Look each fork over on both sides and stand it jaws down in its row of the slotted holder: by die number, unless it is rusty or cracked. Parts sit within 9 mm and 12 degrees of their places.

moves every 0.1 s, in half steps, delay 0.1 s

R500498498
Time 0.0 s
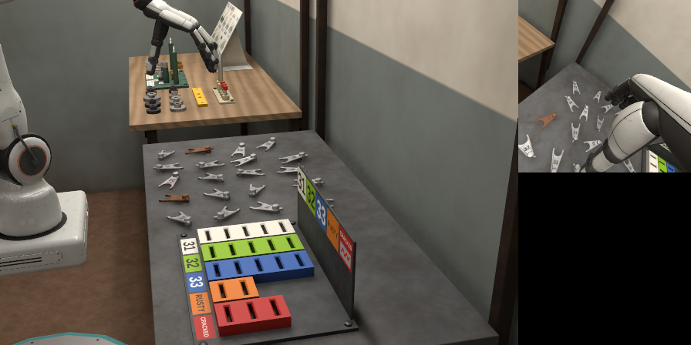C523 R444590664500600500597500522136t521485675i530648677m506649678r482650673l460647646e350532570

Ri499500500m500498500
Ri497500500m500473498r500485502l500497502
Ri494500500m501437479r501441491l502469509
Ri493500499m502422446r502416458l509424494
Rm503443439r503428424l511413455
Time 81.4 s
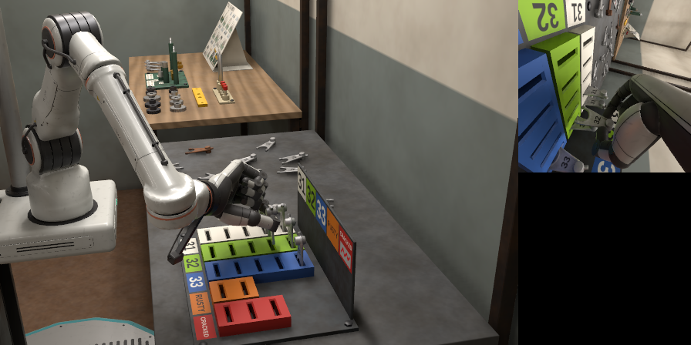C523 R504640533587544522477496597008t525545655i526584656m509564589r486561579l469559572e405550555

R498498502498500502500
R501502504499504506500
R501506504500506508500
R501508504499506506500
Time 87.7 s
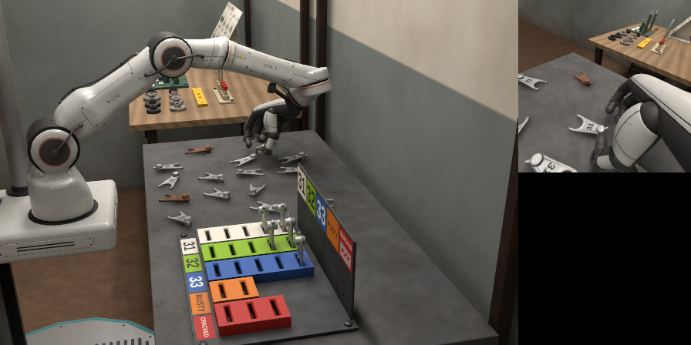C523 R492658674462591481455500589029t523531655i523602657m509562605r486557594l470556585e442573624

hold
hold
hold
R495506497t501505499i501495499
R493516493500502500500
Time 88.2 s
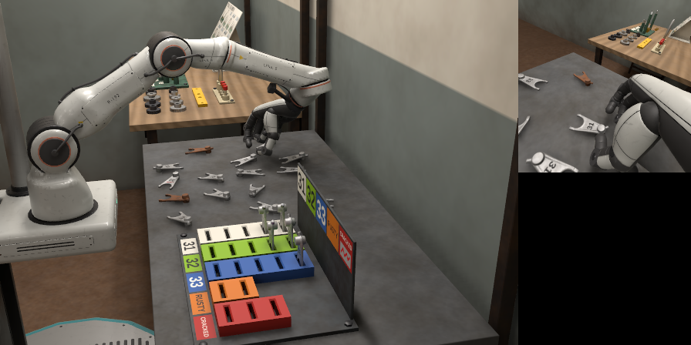C523 R492658674462591481455500589029t523531655i523602657m509562605r486557594l470556585e442573624

R490524490
R488526490t500505500i500495500
R488524492500500500500t500504500
R491516494i500495500
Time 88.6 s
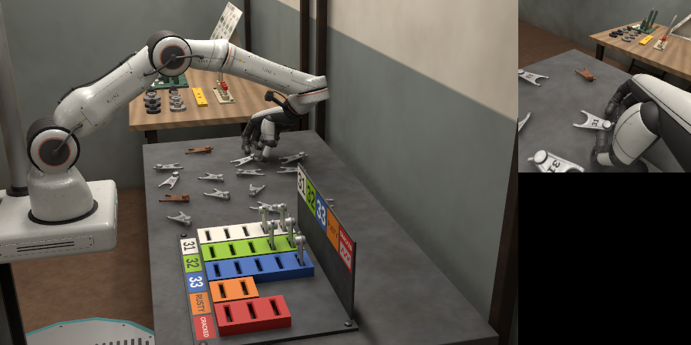C523 R489664672462591482456500590019t524538655i524595656m509562605r486557594l470556585e441572623

R495506497t501502500i501495500
Rt501502500i501495500
Rt500502500i500495500
Rt500503500i500495500
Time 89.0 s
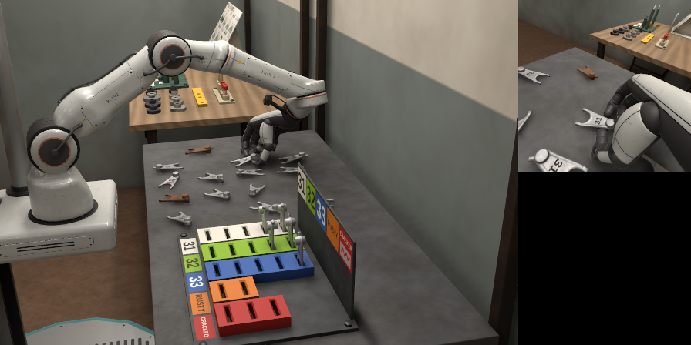C523 R489665672462591481456500590013t524541655i525589656m509562605r486557594l470556585e441572623

Rt500503500i500495500
Rt500504500i501495500
Rt500499500i500499500
Rt501503498i501496498m500500498r500500498l501500498
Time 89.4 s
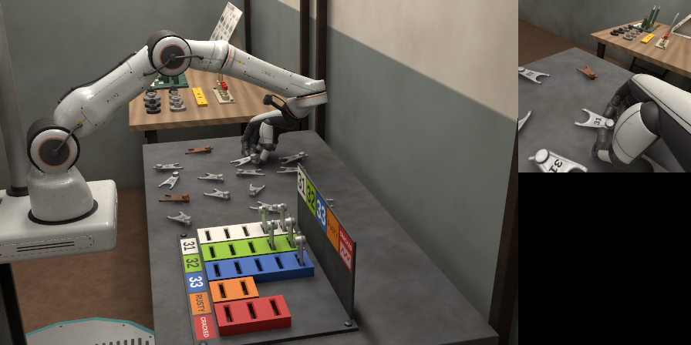C523 R489665672462591481456500590009t524543655i525585657m509562605r486557594l470556585e441572623

Rt501508496i501492495m500499495r500500496l501500496
Rt501511496i502490495r500500496
Rm500500495r500500496l501501496
Rt501511496i502490496m500500495r500500496l501501496
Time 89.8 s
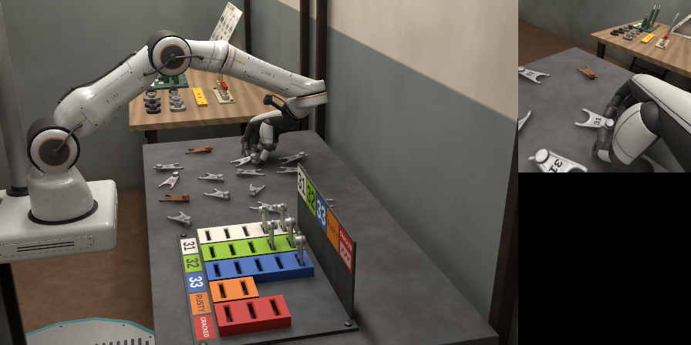C523 R489665672462591481456500590007t525544654i526584656m509561601r486557590l470556581e441572623

Rt501511496r500500496
Rm500500496r500501496l500501497
R498496498i502489495m500500496r500501496l500501497
R496484493505500497500
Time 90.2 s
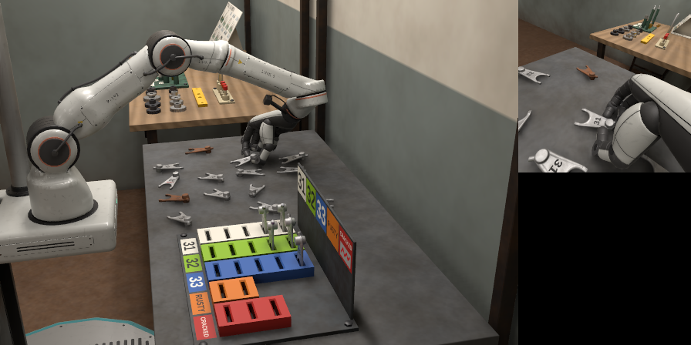C523 R489665672462591481456500590007t525544654i526584656m509561595r486557585l470557577e441572623

R492468481511498494500m500501496r499501496l500501497
R486450460520498488500
R480440443529500480500
R478438429531502471500m500502498r500502499l500501498
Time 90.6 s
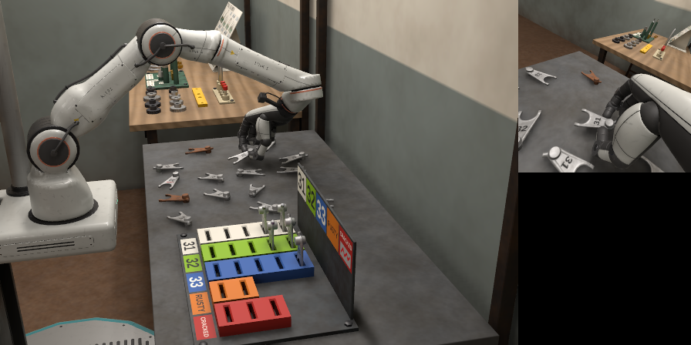C523 R487658667469595491454493589007t525544654i526584656m509562591r486558581l469558574e437564619

R476440421530504467500
R477446415526506464500
R480452408523508463500r499502499
R483460404520508459500
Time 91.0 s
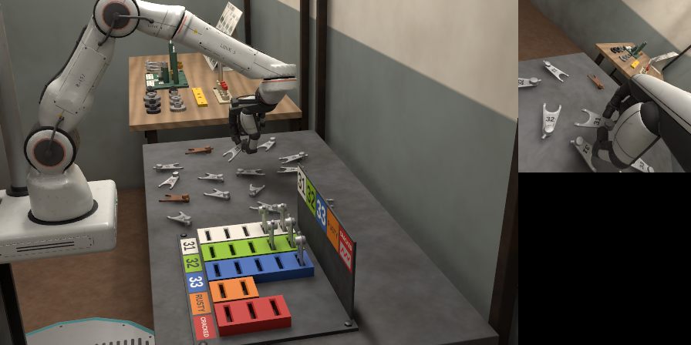C523 R484646651495599514455486588008t525544654i526584656m509564589r486560580l469559572e417545605

R486468401518510458500
R486472399516510458500
R488476398514510458500
R488480400512512457500
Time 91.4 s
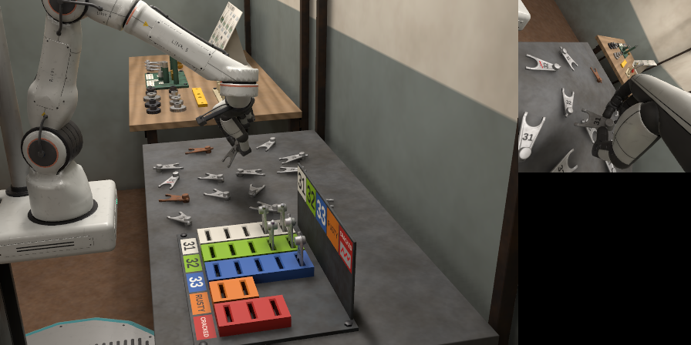C523 R482639630528592528457486589008t525544654i526584656m509564589r485561579l469559572e395535596

R488484400511514455500
R487488405509514455500
R489490406507514454500
R490492408505514452500
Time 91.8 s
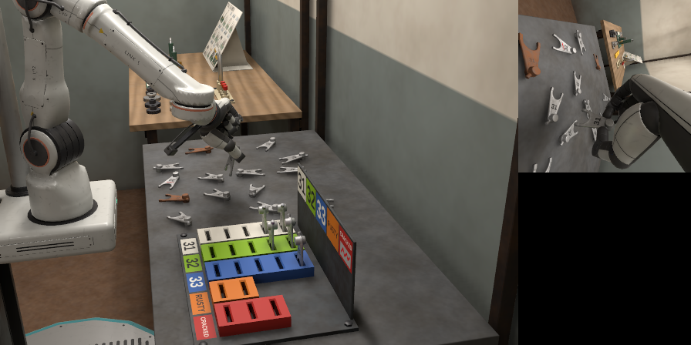C523 R481635610560573531463491592008t525544654i526584656m509564589r485561579l469559572e380532594

R492492410505514452500
R492492408505514452500
R492492408503514453500
R491496412503514453500
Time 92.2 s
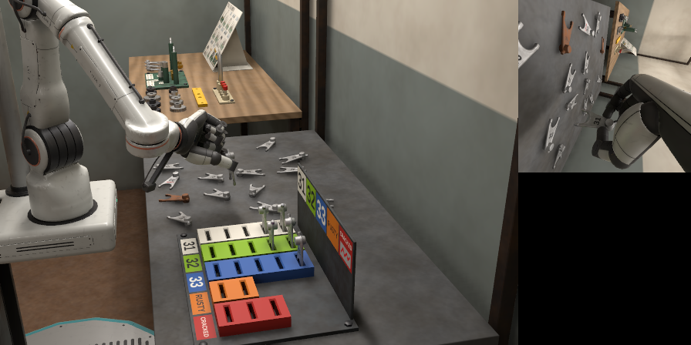C523 R480631590586544527471498596008t525544654i526584656m509564589r485561579l469559572e377532593

R489500416503512455500
R489500437501510465500
R491500463500508478500
R495500485498506490500
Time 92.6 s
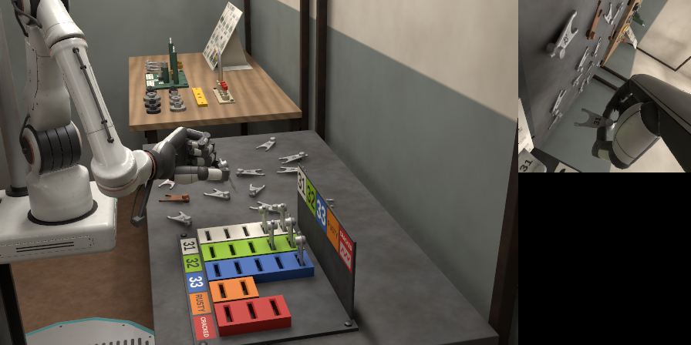C523 R479629574597516520479503598008t525544654i526584656m509564589r485561579l469559572e383533582

hold
R500498500
hold
hold
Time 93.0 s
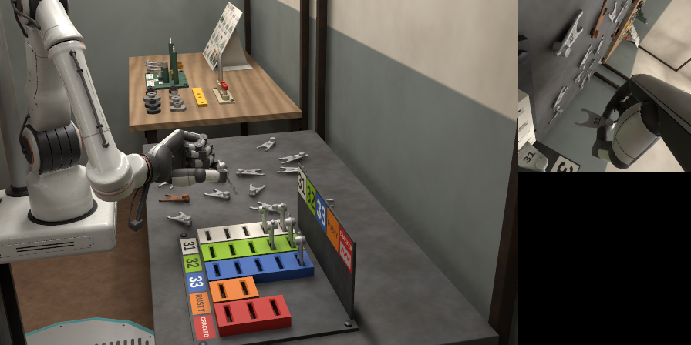C523 R478629572597514518481505598008t525544654i526584656m509564589r485561579l469559572e384534581

Rt502512496i501490496
R500500502
R501500504
hold
